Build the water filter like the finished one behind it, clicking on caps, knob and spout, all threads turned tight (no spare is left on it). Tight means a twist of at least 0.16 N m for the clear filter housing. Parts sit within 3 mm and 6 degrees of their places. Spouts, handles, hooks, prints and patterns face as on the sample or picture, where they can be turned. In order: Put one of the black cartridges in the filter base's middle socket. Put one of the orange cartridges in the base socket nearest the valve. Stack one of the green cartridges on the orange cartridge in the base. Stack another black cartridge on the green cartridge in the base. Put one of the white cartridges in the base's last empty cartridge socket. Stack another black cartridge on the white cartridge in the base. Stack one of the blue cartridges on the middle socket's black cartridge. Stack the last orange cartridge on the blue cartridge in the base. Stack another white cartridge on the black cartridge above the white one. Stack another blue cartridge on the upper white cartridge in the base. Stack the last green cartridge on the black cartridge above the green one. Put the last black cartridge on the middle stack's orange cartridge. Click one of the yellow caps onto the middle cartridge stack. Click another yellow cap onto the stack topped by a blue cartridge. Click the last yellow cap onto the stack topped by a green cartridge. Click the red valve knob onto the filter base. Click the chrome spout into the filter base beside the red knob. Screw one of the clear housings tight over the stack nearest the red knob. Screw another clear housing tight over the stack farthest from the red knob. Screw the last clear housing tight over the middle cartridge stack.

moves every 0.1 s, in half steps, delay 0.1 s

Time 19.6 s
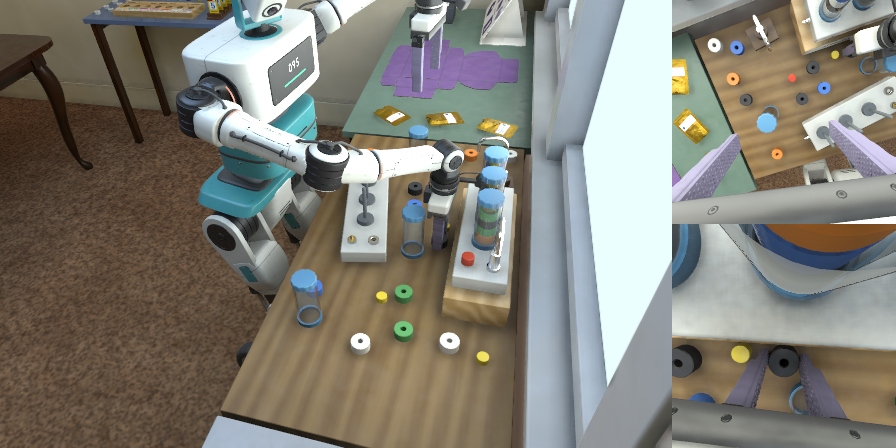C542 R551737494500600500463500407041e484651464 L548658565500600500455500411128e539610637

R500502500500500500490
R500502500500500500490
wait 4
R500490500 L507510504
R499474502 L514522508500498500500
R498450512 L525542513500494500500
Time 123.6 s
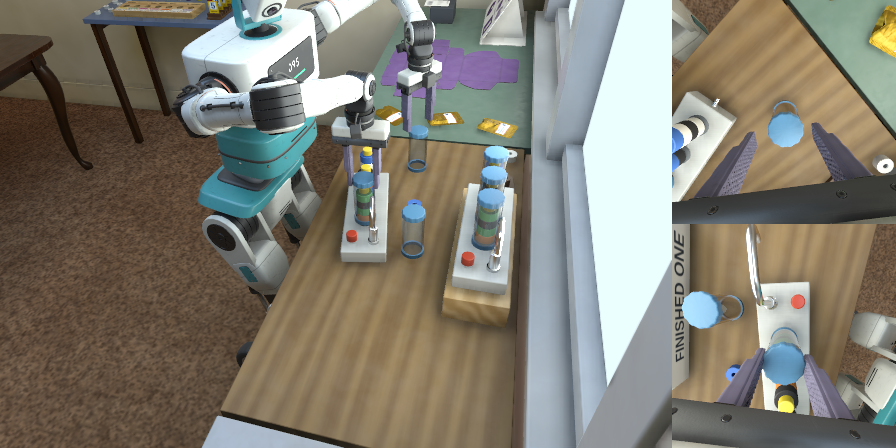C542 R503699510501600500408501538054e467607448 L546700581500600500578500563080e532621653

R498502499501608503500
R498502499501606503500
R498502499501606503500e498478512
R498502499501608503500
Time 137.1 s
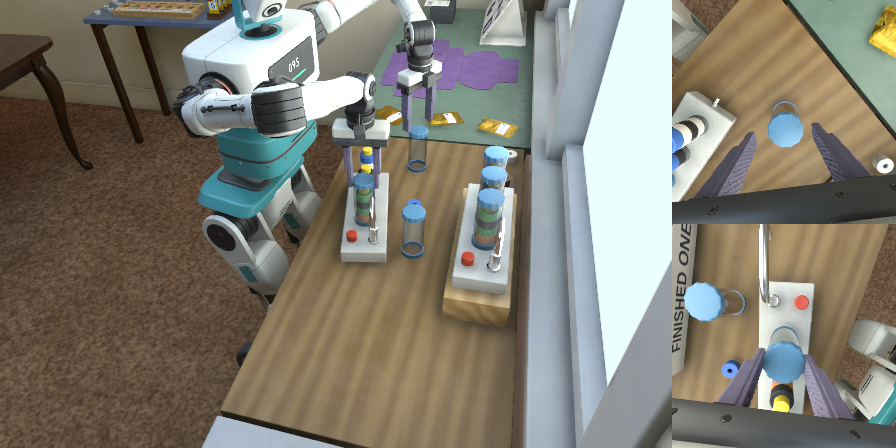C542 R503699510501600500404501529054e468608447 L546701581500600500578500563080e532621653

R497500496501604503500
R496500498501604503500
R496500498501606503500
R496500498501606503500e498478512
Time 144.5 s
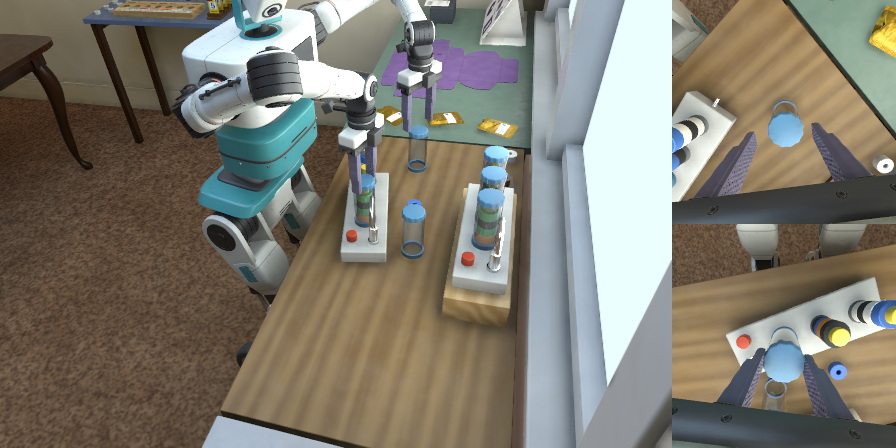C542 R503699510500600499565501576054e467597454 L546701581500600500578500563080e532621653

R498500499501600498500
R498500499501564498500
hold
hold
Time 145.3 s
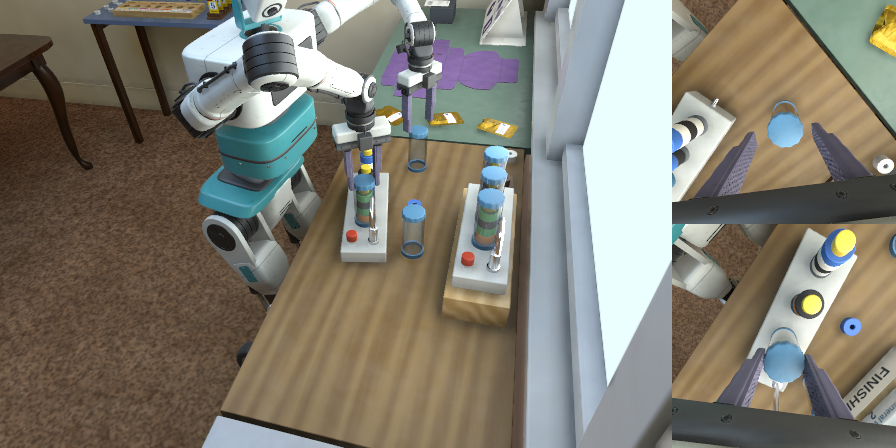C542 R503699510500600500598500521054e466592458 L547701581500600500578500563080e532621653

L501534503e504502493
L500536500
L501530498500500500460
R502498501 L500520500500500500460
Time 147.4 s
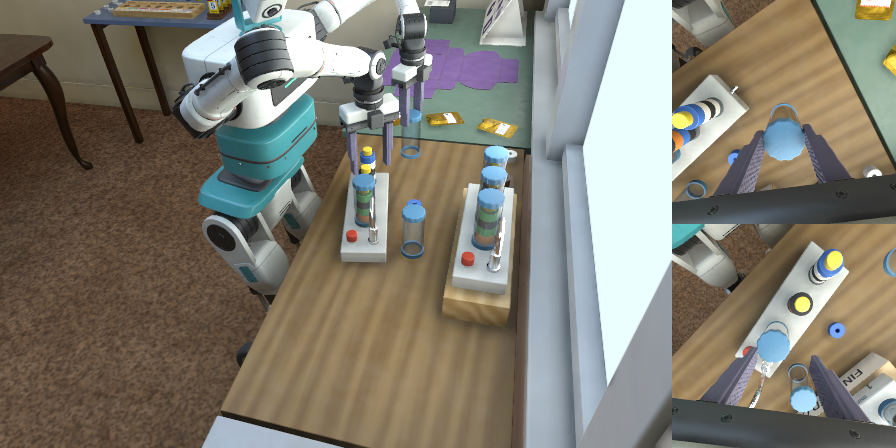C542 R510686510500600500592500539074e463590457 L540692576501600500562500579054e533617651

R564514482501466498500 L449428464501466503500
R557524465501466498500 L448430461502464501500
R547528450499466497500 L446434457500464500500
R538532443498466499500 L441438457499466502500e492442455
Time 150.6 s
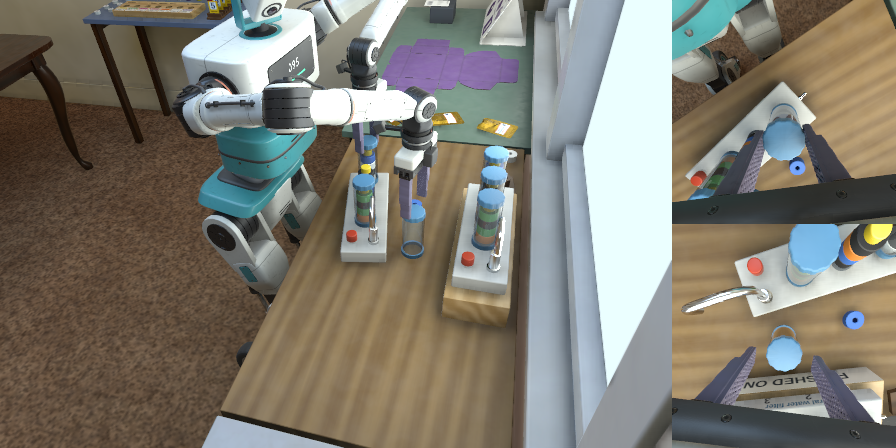C542 R532701489500600500552500585080e471610451 L508698552500600500573500569054e540600612

L500504500500602500500e507516504
L500504500500602500500
L500504500500602500500
L500504500500604500500e506514501
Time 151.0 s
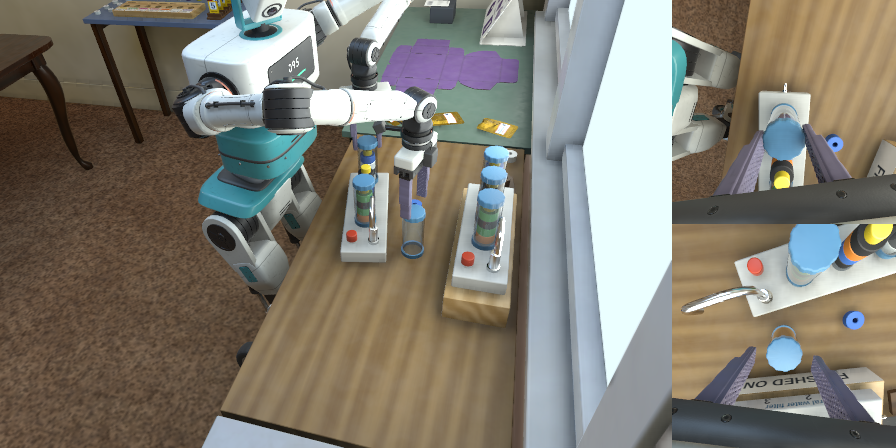C542 R532701489500600500552500585080e471610451 L508698552500600500600500499054e542604613

L500504500500604500500
L500504500500602500500
L500504500500602500500e504514500
L500504500500602500500
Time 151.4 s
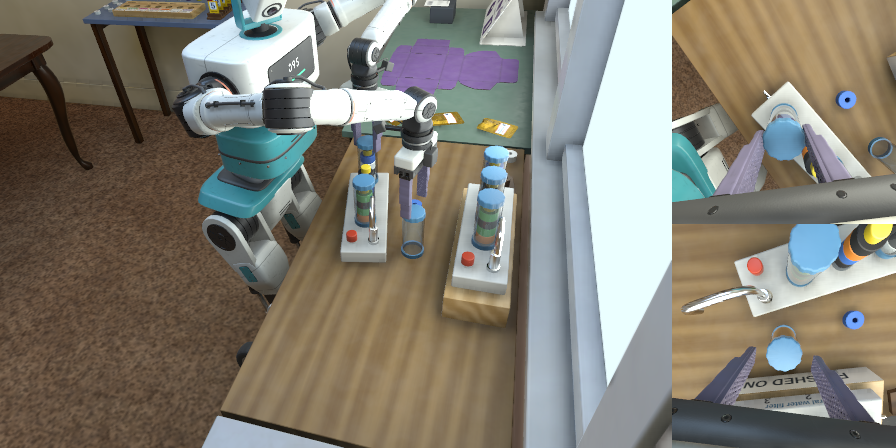C542 R532701489500600500552500585080e471610451 L508698552500600500571500430054e544608614

L500504500500604500500
L500504500500604500500e504514500
L500504500500602500500
L500504500500602500500
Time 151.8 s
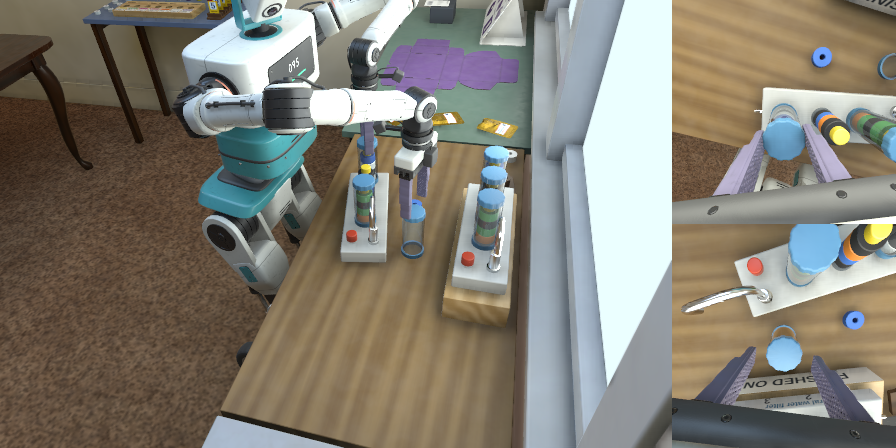C542 R532701489500600500552500585080e471610451 L508698552500600500502500400054e544610615

L499504502500604500500e503510499
L499504502500604500500
L499504502500602500500
L499504502500602500500e503512499
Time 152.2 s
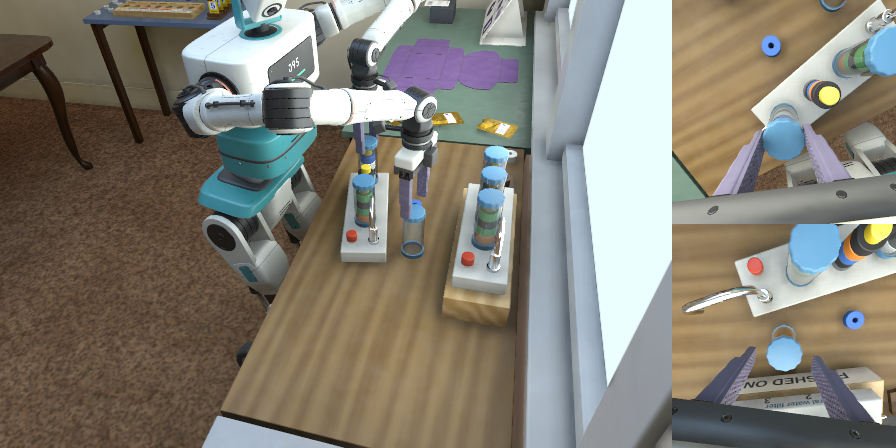C542 R532701489500600500552500585080e471610451 L508698552500600500431500427054e545613615

L499504502500602500500
L499504502500596500500
L499504502500560500500
L499504502500522500500
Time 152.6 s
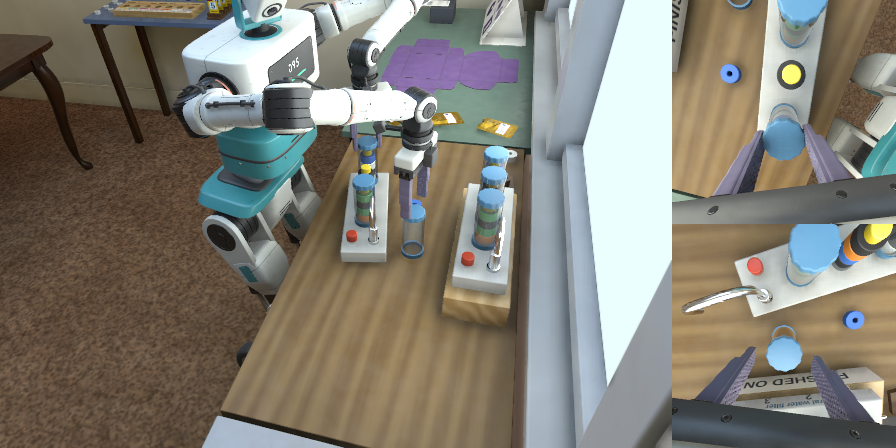C542 R532701489500600500552500585080e471610451 L508699552500600500401500489054e546615615

hold
hold
L499504502500500500515
hold
hold
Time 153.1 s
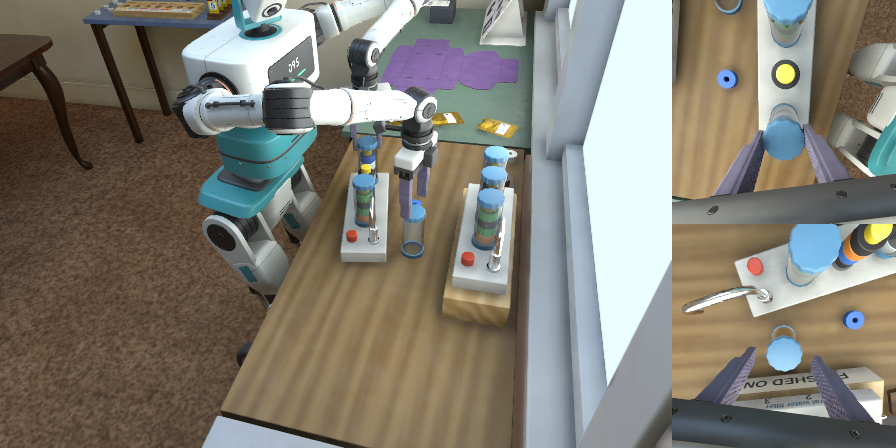C542 R532701489500600500552500585080e471610451 L508699552500600500400500493054e546616615

hold
L501500498500494500500
L501498498500458500500e496486498
L502498501500418500500
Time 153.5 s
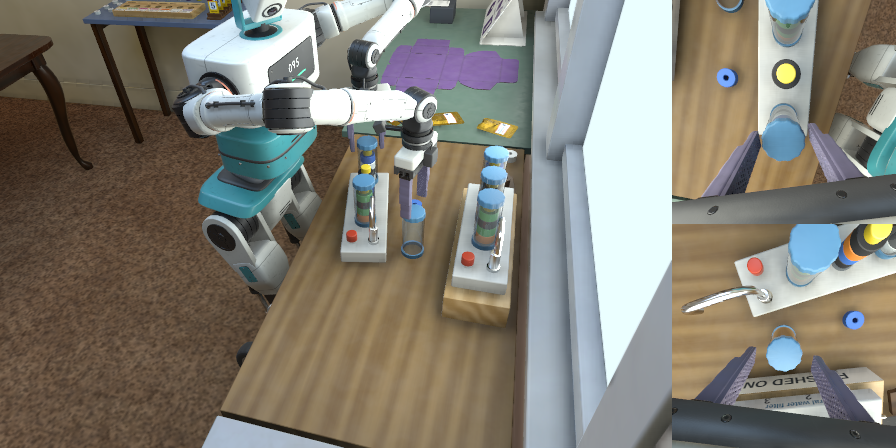C542 R532701489500600500552500585080e471610451 L508699552500600500401500487069e546616615

L502498501500400500500
L500500500500398500500
L500500500500398500500e496486498
L500500500500398500500
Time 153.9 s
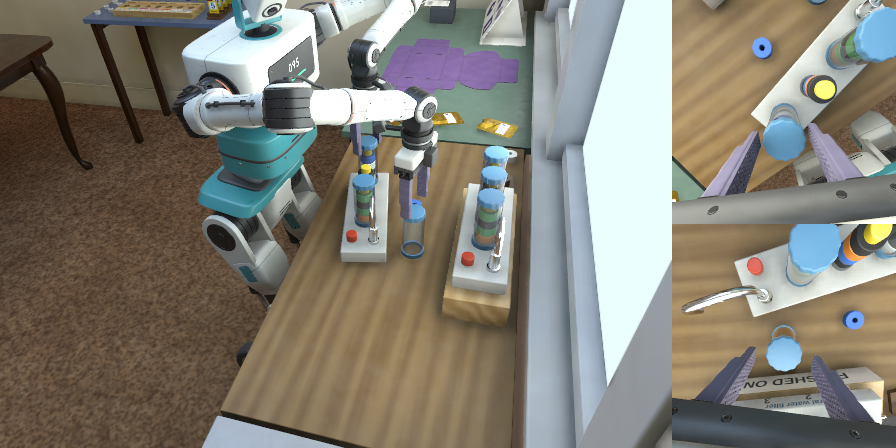C542 R532701489500600500552500585080e471610451 L508699552500600500436500423069e546614615

L500500500500398500500
L498500499500398500500e495486497
L500500500500396500500
L500500500500396500500
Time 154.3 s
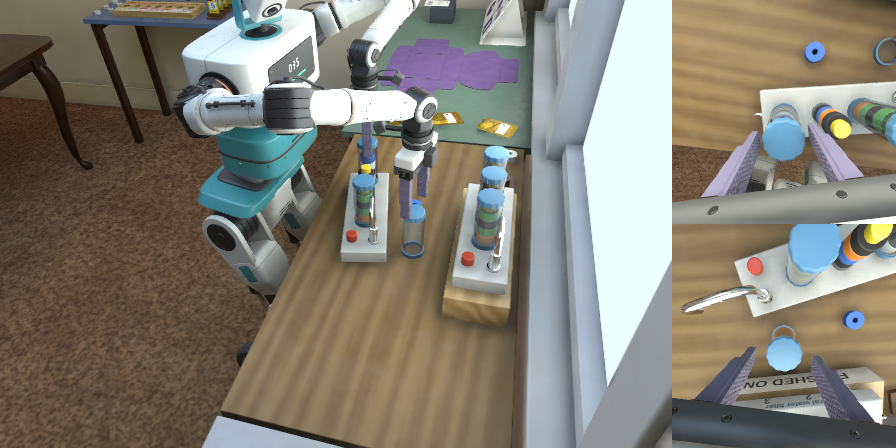C542 R532701489500600500552500585080e471610451 L508699552500600500508500400069e545611614

L500498500500398500500e497486501
L500500500500398500500
L500500500500398500500
L500500500500398500500e494484499
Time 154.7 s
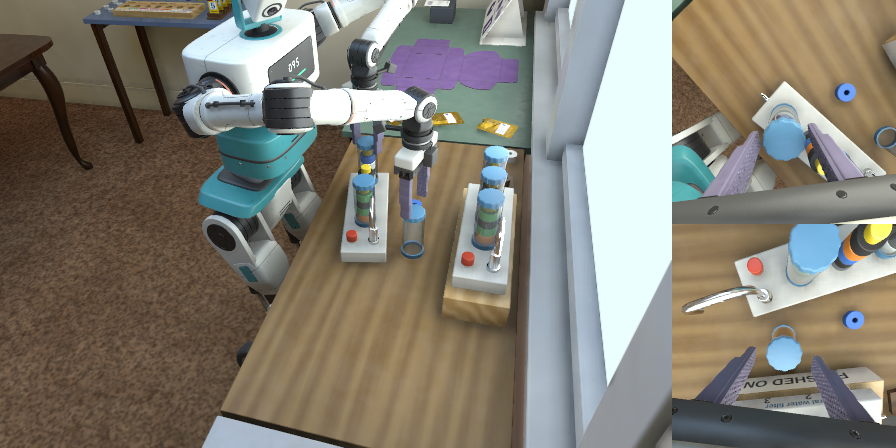C542 R532701489500600500552500585080e471610451 L508699552500600500576500435069e544608614

L500498500500398500500
L500498500500398500500
L500500500500398500500e493482496
L500500500500398500500
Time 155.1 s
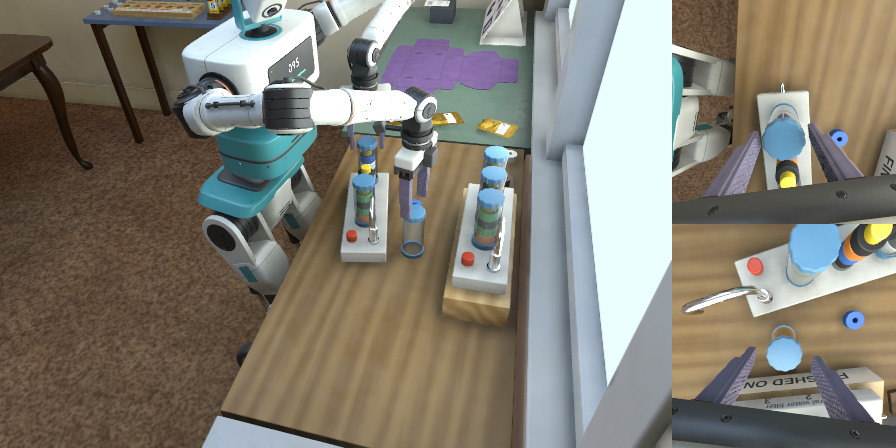C542 R532701489500600500552500585080e471610451 L508699552500600500600500507069e543605614

R500500500 L500500500500398500500
L500500500500398500500
L500500500500398500500e489478494
L500500500500398500500
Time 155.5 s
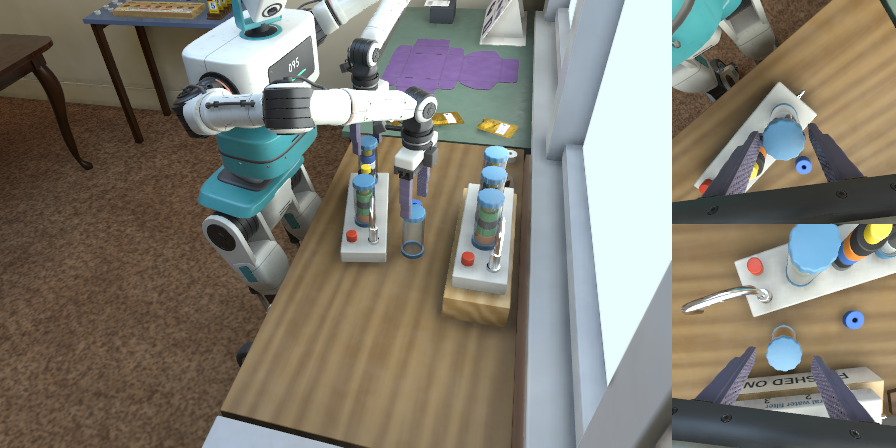C542 R532701489500600500552500585080e471610451 L508699552500600500566500575069e541602613

L500500500501398498500
L500500500500404500500
L500500500500440500500
hold
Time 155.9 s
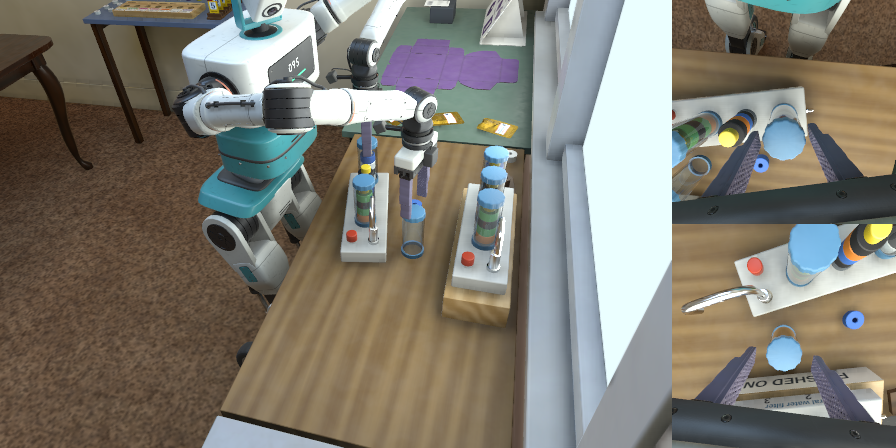C542 R532701489500600500552500585080e471610451 L508699552500600500501500600069e539598612

L500500500500498500500
L500498500500500500460
L500500500500500500460
L500500500500500500460
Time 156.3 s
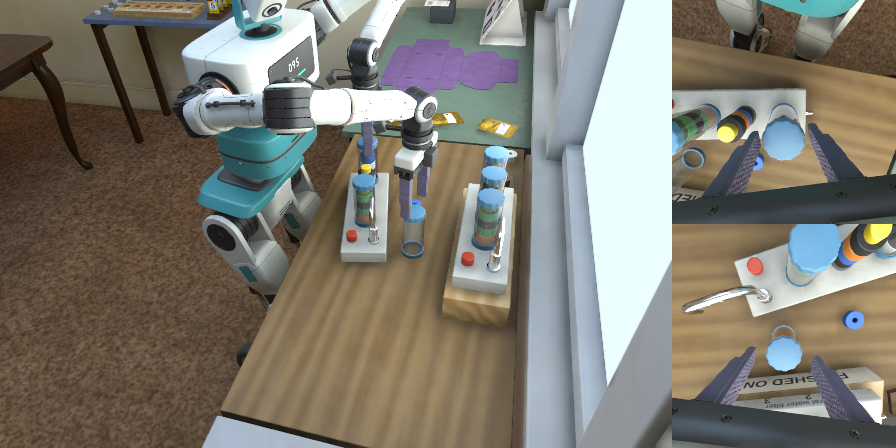C542 R532701489500600500552500585080e472610451 L508698552500600500497500600067e539597612

L500500500500500500460
L500500500500508500490
L500500500500546500490e502504501
L500500500500586500490
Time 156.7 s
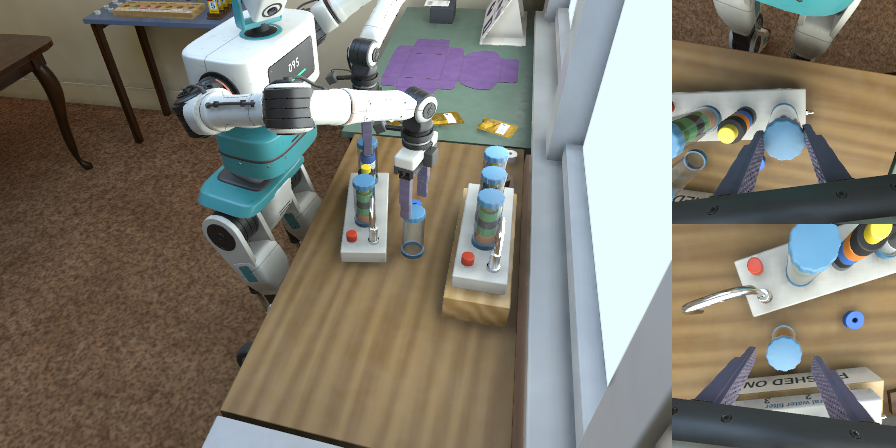C542 R532701489500600500552500585080e471610451 L508698552500600500504500600054e539597612

L500500500500604500500
L500500500500608500500e509518505
L500500500500608500500
L500500500500608500500
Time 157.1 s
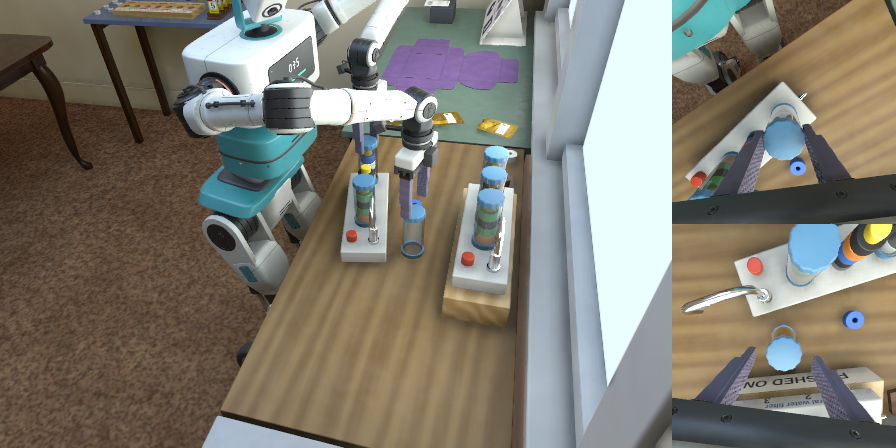C542 R532701489500600500552500585080e471610451 L508699552500600500573500568054e541601613

L500500500500608500500e507514504
L500500500500608500500
L500500500500608500500
L500500500500608500500e505514503
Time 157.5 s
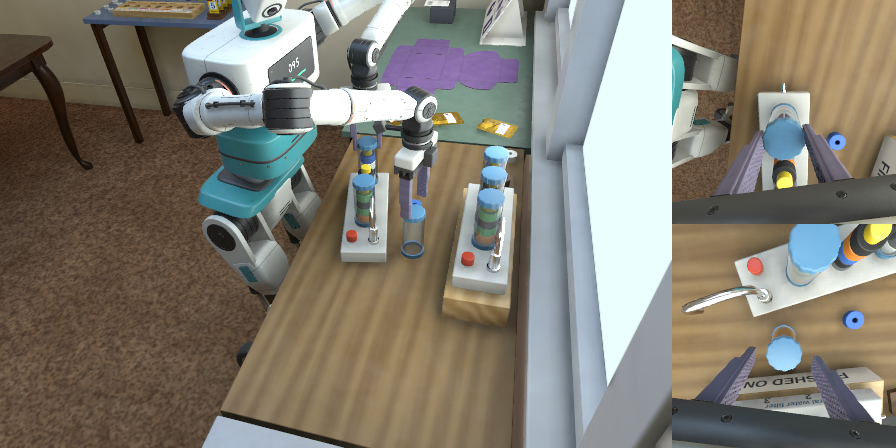C542 R532700489500600500552500585080e471610451 L508699552500600500600500493054e542605613

L500500500500608500500
L500500500500608500500
L500500500500608500500e505512503
L500500500500608500500
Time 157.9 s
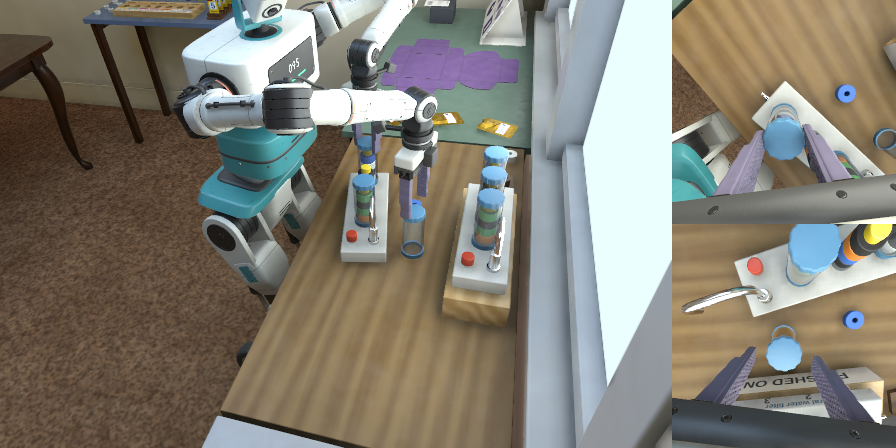C542 R532700489500600500552500585080e471610451 L508699552500600500563500422054e544609614

L500500500500608500500
L500500500500608500500e504510502
L500500500500608500500
L500500500500608500500
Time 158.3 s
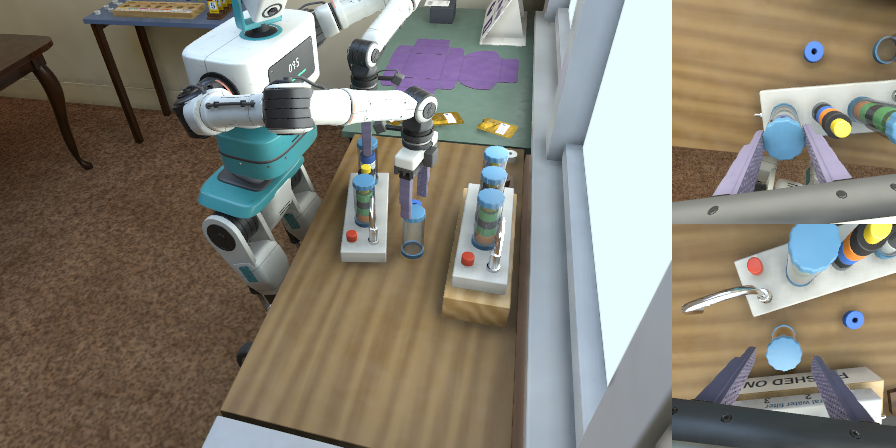C542 R532700489500600500552500585080e471610451 L508699552500600500486500401054e545611614

L500500500500608500500e504510502
L500500500500608500500
L500500500500608500500
L500500500500608500500e502508501
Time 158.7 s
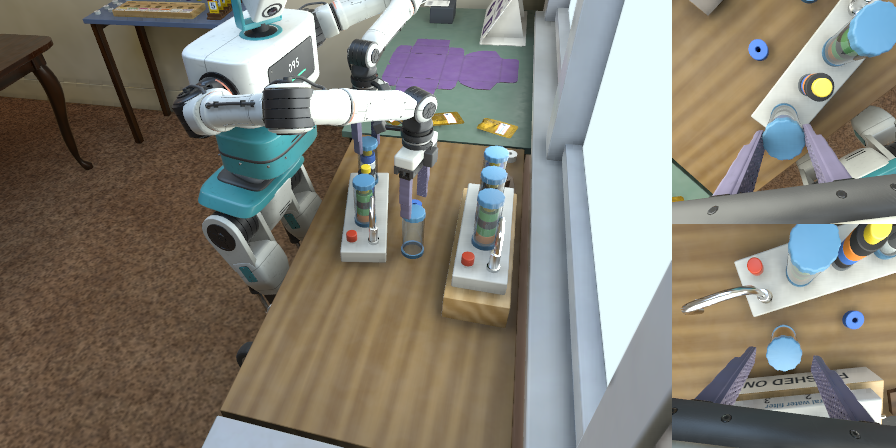C542 R532700489500600500552500585080e471610451 L508699552500600500418500442054e546614615

L500500500500608500500
L500500500500600500515
L500500500500562500500
L500500500500522500500
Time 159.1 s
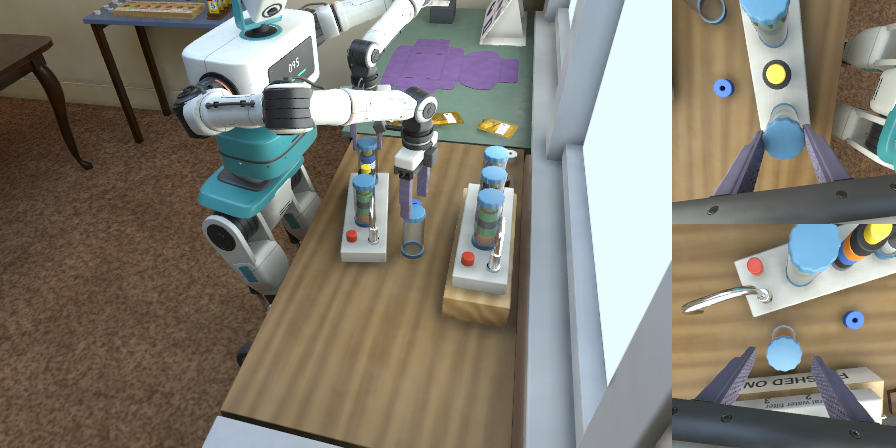C542 R532701489500600500552500585080e471610451 L508699552500600500401500514054e546617615

hold
hold
hold
hold
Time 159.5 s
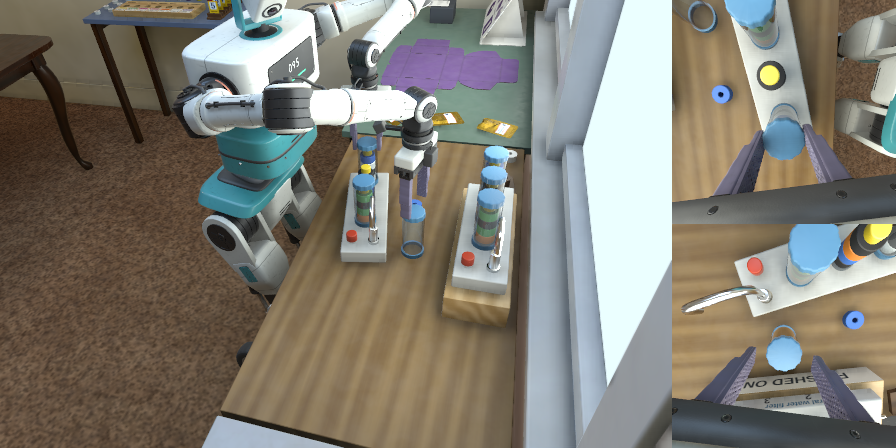C542 R532700489500600500552500585080e471610451 L508699552500600500402500518056e546617615

hold
hold
hold
L500500500500454500500e498488499
L500500500500408500500
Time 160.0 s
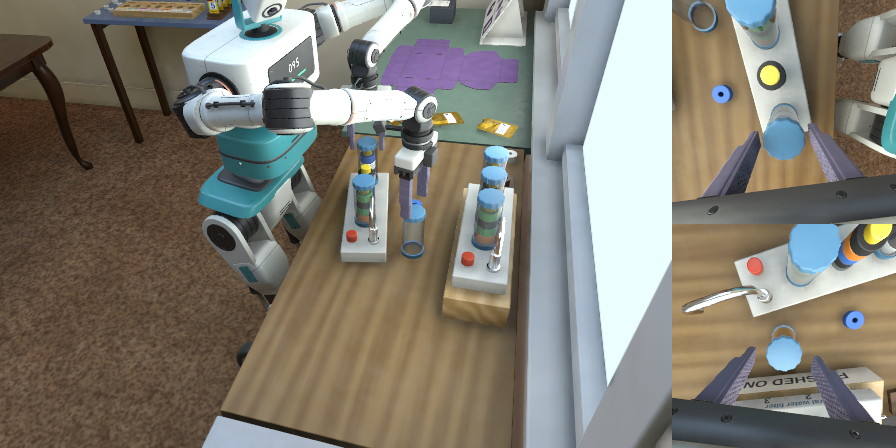C542 R532700489500600500552500585080e471610451 L508699552500600500401500513069e546617615

L500500500500394500500
L499500502500394500500e497490501
L500498500500392500500
L500498500500392500500e496484500
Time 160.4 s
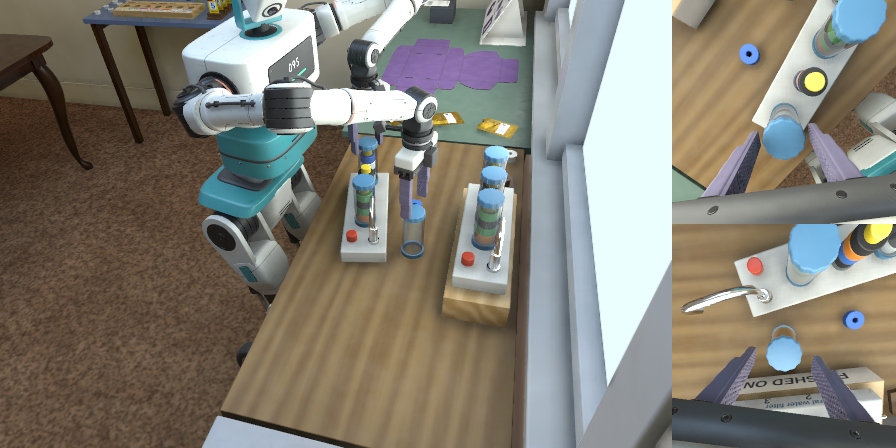C542 R532701489500600500552500585080e472610451 L508699552500600500421500438069e546614615

L500500500500392500500
L500500500500392500500
L500500500499392502500e494486499
L500500500499392502500
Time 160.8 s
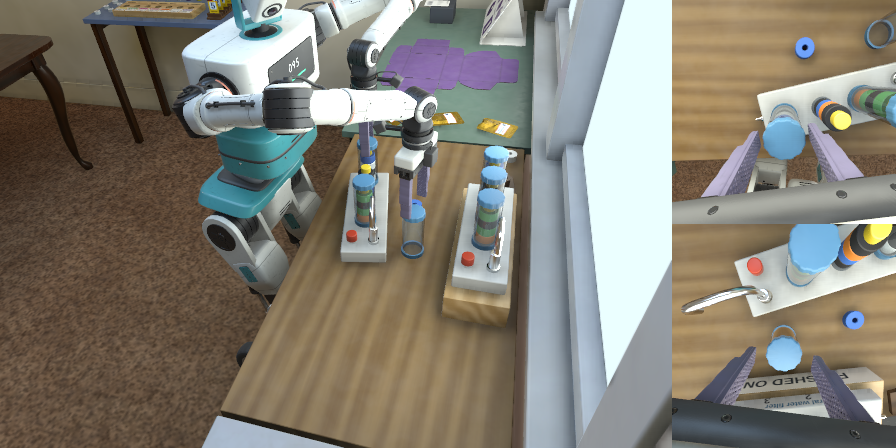C542 R532701489500600500552500585080e471610451 L508699552500600500492500400069e545612614

L500498500500392500500
L500498500500392500500e495486497
L500500500500392500500
L500500500500392500500
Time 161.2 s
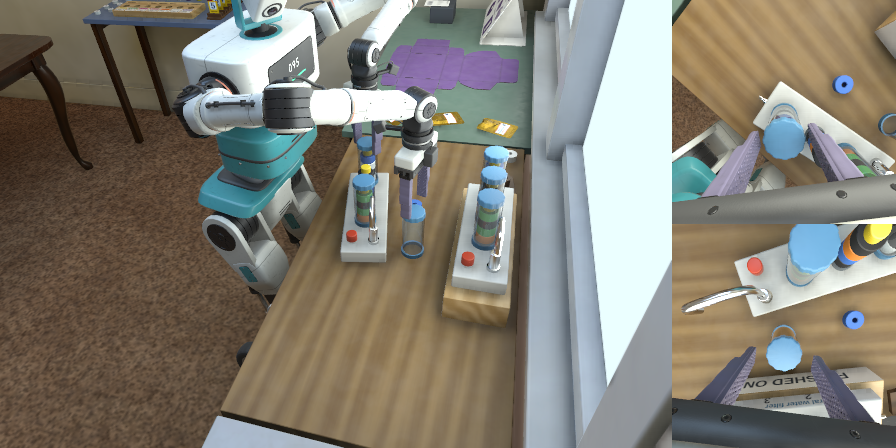C542 R532700489500600500552500585080e471610451 L508699552500600500568500426069e544609614

L500500500500394500500e493484496
L500500500500394500500
L500498500500392500500
L500500500500392500500e493482496
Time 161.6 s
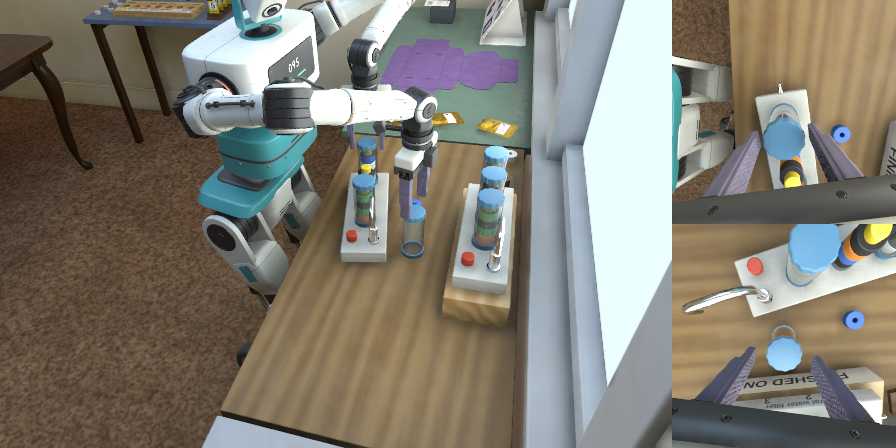C542 R532701489500600500552500585080e471610451 L508699552500600500600500498069e543605614

L500500500500392500500
L500500500500392500500
L500500500500392500500e489480494
L500500500500392500500
